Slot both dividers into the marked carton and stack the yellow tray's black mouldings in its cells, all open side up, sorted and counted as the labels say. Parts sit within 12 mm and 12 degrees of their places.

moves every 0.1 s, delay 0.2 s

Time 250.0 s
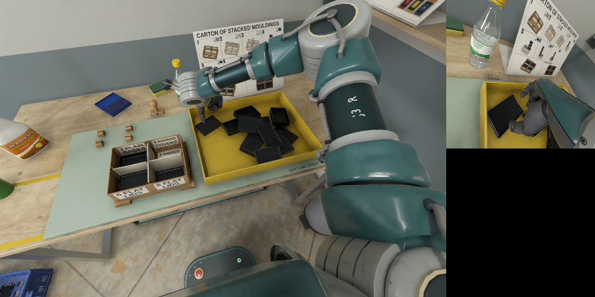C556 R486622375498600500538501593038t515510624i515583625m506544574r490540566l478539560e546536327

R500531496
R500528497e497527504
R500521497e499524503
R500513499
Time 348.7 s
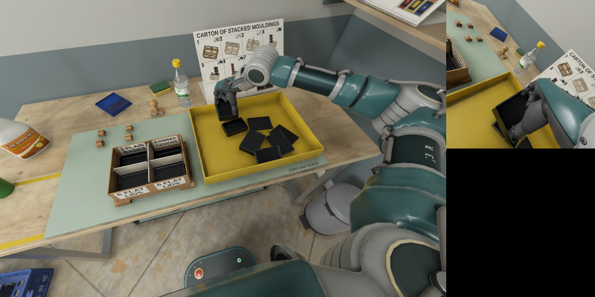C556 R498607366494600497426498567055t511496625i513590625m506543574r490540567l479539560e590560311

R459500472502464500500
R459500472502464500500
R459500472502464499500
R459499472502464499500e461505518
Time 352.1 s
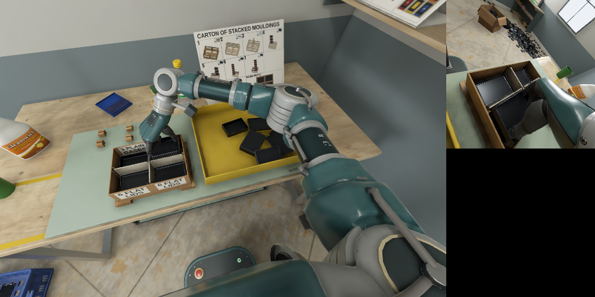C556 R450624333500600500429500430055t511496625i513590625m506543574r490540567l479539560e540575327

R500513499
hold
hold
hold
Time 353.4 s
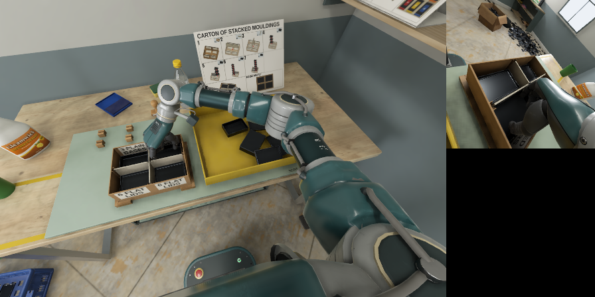C556 R450626333500600500429500430040t515507624i515581625m506543574r490540567l479539560e540574327

R523466513500498500500t499499500m500500501r500500501l500500501
R535480521t500501500
R542492525500498500500
R545499527
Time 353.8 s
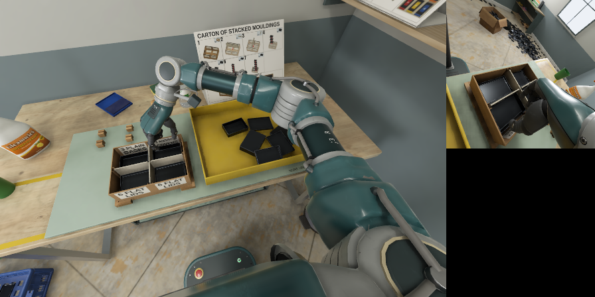C556 R458610338499600500431500428035t515512625i515580625m506544574r490540566l478539560e547568328

R546500527500498500500e527496496
R546500527
R546499527500498499500
R545500527500498499500
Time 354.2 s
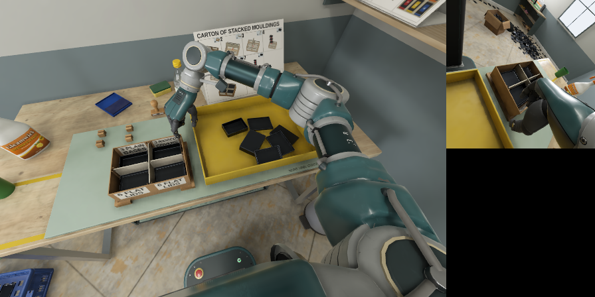C556 R475610348498600500432499426034t515513624i515580625m506544574r490540566l478539560e558567326

R545500527500498500500
R545500526500498500500e513495497
R545500526e510494498
R544502525500498499500e506494499
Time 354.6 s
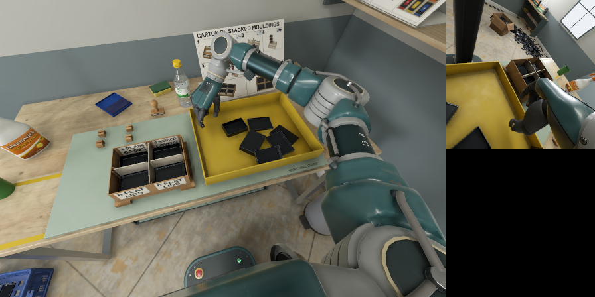C556 R495610361498600500434499425034t515513624i515580625m506544574r490540566l478539560e565566324

R540508523
R528519516500498500500
R514527507
R504522501
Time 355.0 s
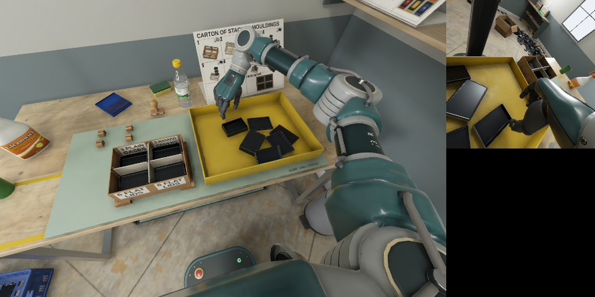C556 R510612370498600500436498424034t515513624i515580625m506544574r490540566l478539560e566565324

hold
hold
hold
hold
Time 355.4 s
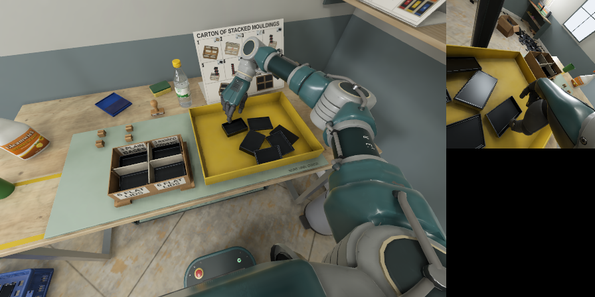C556 R512619371497600500436498423034t515513624i515580625m506544574r490540566l478539560e566568323

R499510500500500499500
R499520502500501498500
R498526501500501498500
R498525500
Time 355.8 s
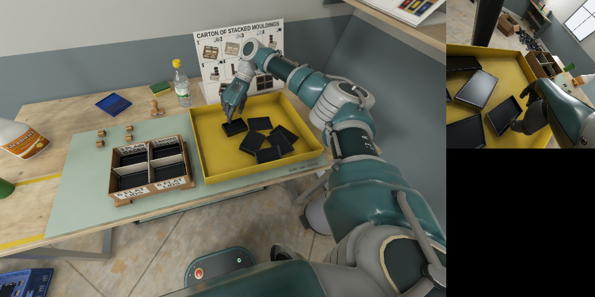C556 R512623372499600500436499423034t515513624i515580625m506544574r490540566l478539560e564569324

R499524499501500499500
R500522499
R499516499
R499510499
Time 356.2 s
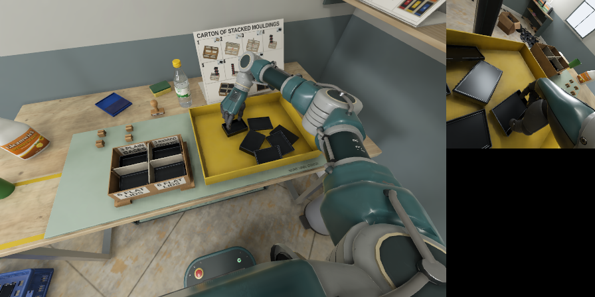C556 R512633372500600500436500423034t515513624i515580625m506544574r490540566l478539560e562574323

R500504498
R500501498
hold
hold
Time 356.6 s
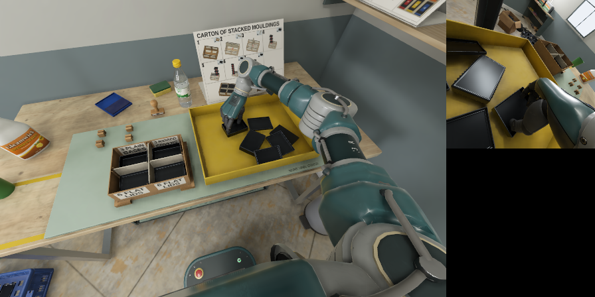C556 R512636372500600500436500424034t515513624i515580625m506544574r490540566l478539560e561575323

Rt498487500i499509500
hold
Rt498488500i498511499
Rt498492499i497511498
Rt498488498
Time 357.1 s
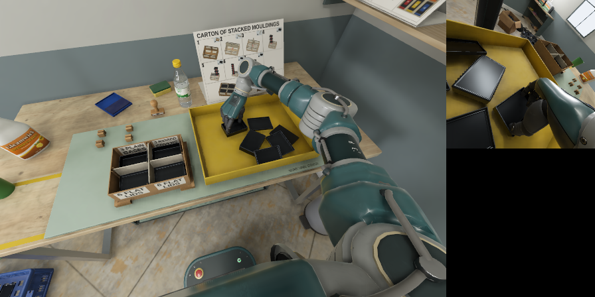C556 R512636372500600500436500423046t513505625i514587625m506544574r490540566l478539560e561575323

Rt498487498
Rt498486497i500508499
Rt497485497i502507500
Rt497486497i504507500
hold
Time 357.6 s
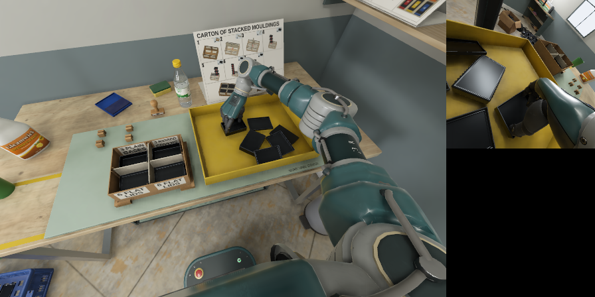C556 R512636372500600500436500424048t511503625i512588625m506544574r490540566l478539560e561575323

hold
R500493499e500495501
R500484499e502490502
R499467499e505484502
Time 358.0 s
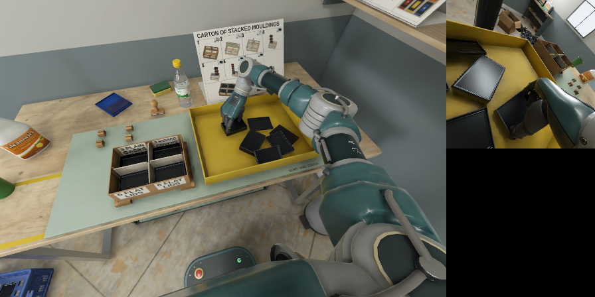C556 R512635372500600500436500424049t510501624i516587626m506544574r490540566l478539560e561575323

R498454498e506481502
R496446497500501500500e505477504
R491448494
R476461487500501500500
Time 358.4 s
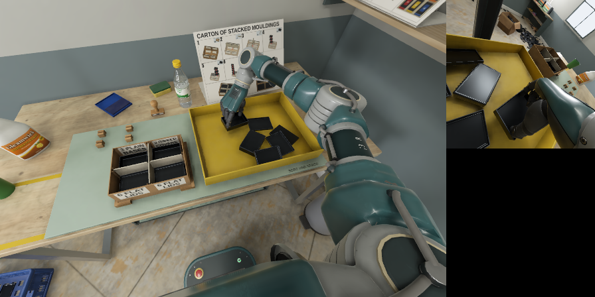C556 R512619372500600501435501424049t510501624i516587626m506544574r490540566l478539560e565567324

R460477480500501500500
R451491475
R449496474500501500500
R449499474e480502505
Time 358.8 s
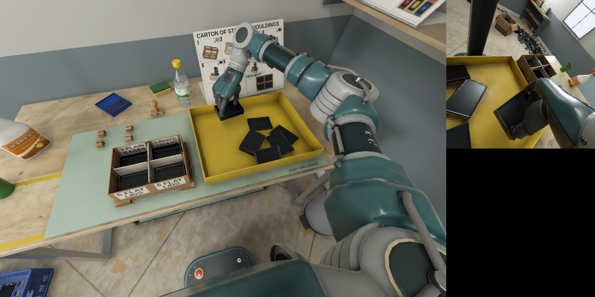C556 R501608367500600500435501424049t510501624i516587626m506544574r490540566l478539560e562564325

R449500473e478501505
R449500473e475501505
R449500473500501501500e474503504
R449499474
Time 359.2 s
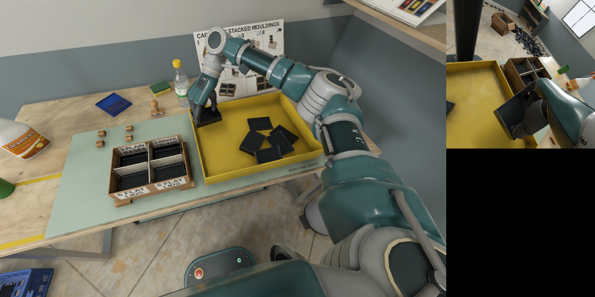C556 R478608355501600500434501425049t509501624i516587626m506544574r490540566l478539560e554565327

R449500473
R448500473501501501500
R449500473e465500501
R449499474e463499499
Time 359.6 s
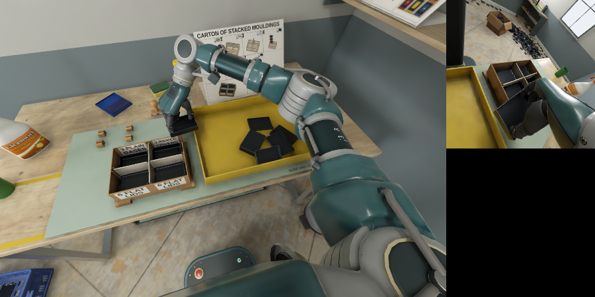C556 R458608345500600500433500426049t509501624i516587626m506544574r490540566l478539560e542566328

R450499474500501500500e461499497
R449499473e458499495
R451501474e458499493
R456507477e463501491
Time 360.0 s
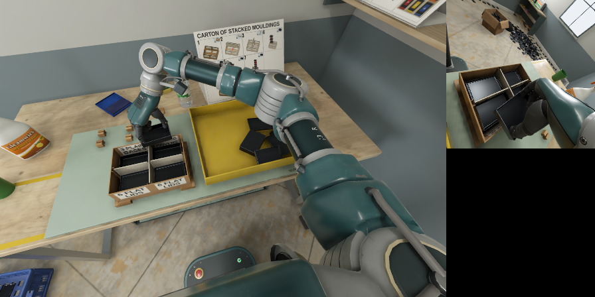C556 R440608337501600500432500426049t509501624i516587626m506544574r490540566l478539560e526565327

R465513481501501501500
R479511488
hold
hold
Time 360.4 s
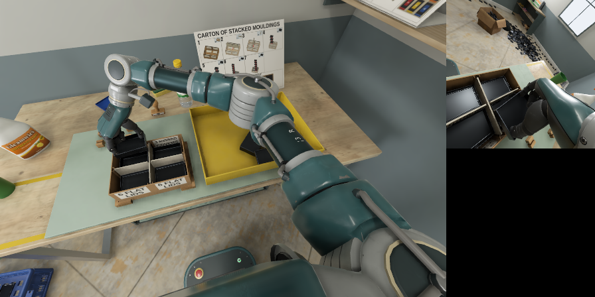C556 R424612329501600500432501427049t509501624i516587626m506544574r490540566l478539560e514566325

hold
hold
hold
hold
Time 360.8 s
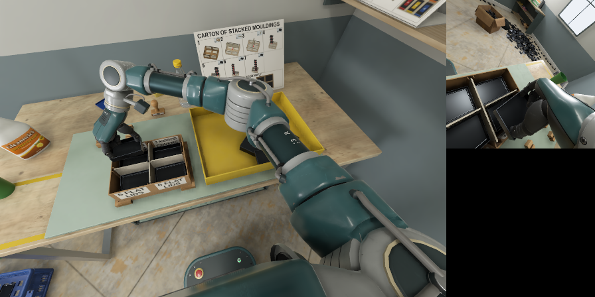C556 R423612328500600501432500427049t509501624i516587626m506544574r490540566l478539560e514567324

R501499499
hold
hold
hold
R499507497500505500500
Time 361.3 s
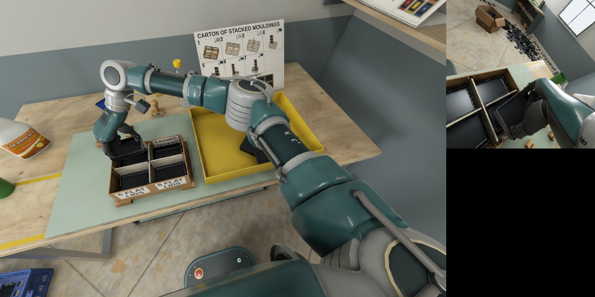C556 R424612328500600501432500427049t509501624i516587626m506544574r490540566l478539560e514567325

R499514495500510500500
R500513496500509500500
hold
hold
hold
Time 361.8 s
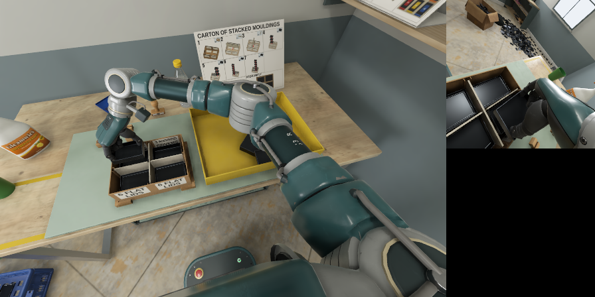C556 R423616327500600500425500434049t509501624i516587626m506544574r490540566l478539560e517569325

R499506499499500499500
R499513499498500499500
R500520499
R500521499
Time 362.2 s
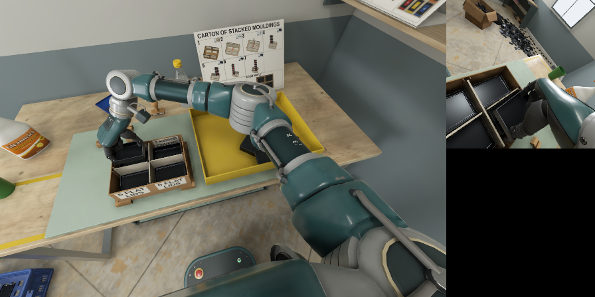C556 R423618327501600499425500434049t509501624i516587626m506544574r490540566l478539560e516570324

R500517499
R500511498
hold
hold
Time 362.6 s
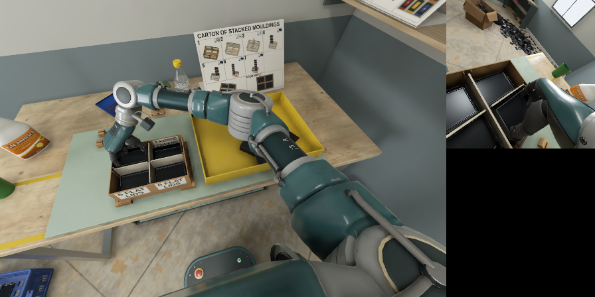C556 R423626327501600498425500434049t509501624i516586626m506544574r490540566l478539560e516574323

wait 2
Rt506500500i499500499
Rt506505500i499498499
Rt505509500i499497500
Rt502513500i501486499m500500499r500500499l501500499
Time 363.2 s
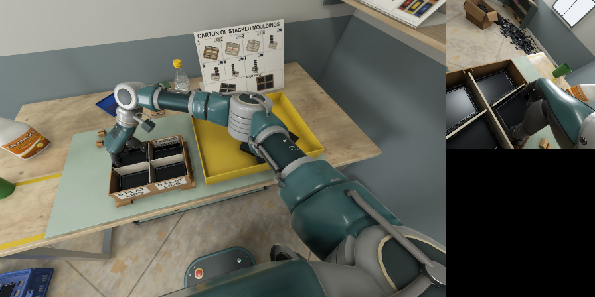C556 R423626327501600499425500434048t512501625i516586626m506544574r490540566l478539560e516574323

Rt502526498i503471496m500500497r500500497l501500497
Rt500499500i500502500m500500501r500499500l501500500
R499499499t500496500i499511501m500500501r500500501l500500501
Rt499488500i498518501
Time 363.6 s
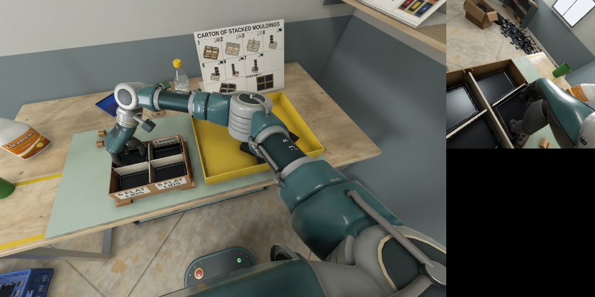C556 R423626327501600499425500434019t516521624i517566624m506544573r490540565l479539558e516574323

R500497499i499506500
R500491499
R500483499
R501469500e502483504
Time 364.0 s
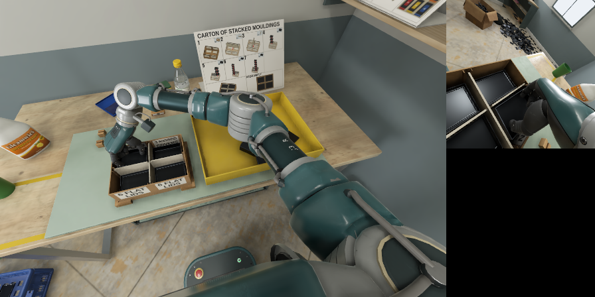C556 R423625327501600499425500434038t515511624i515583625m506544574r490540566l479539560e516574323

R506460502500501500500e507477507
R523467509e522483509
R541484517500502500500e539495509
R552495523e546499508
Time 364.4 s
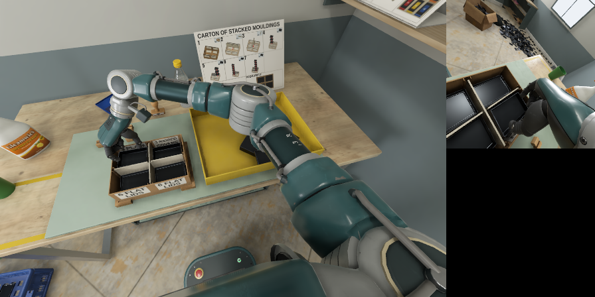C556 R425612328501600499424500435038t515510624i515583625m506544574r490540566l479539560e520567326

R555499524
R554500523500501500500
R553500522500502500500
R553500522e543500497
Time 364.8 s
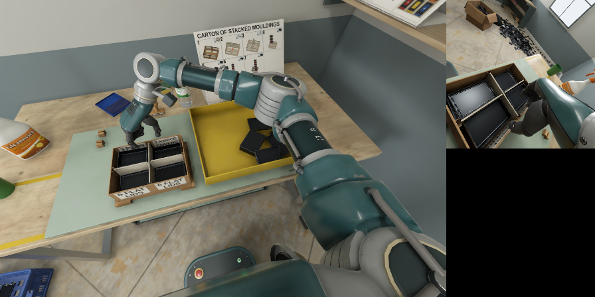C556 R445610337500600499423500436038t515510624i515583625m506544574r490540566l479539560e539567328

R553500523499501500500e539498496
R553500523499501500500
R553500523500502499500
R553500522
